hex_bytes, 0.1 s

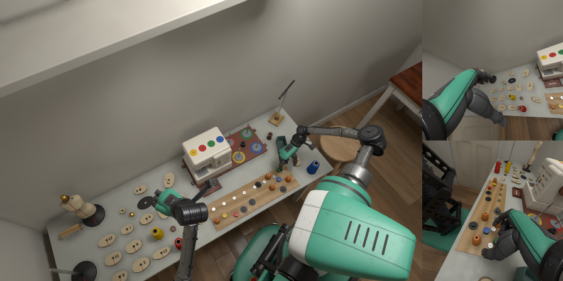R 365 1404 596, 16 91 -38, -93 1 -36, 42, tips 15 7 124, 15 86 126, 6 44 74, -10 40 66, -21 39 59. L -145 890 248, 0 100 0, 79 0 -62, 96, tips 15 12 123, 21 -106 124, 4 -106 125, -13 -107 122, -28 -104 102. Base. Camera 1507, -3 88 48, 100 4 0

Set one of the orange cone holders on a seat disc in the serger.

8008008008008008008DF800800800800800800800800800800800800800800800800800800800800800000800800800800800800800800800800800800800800800800800800
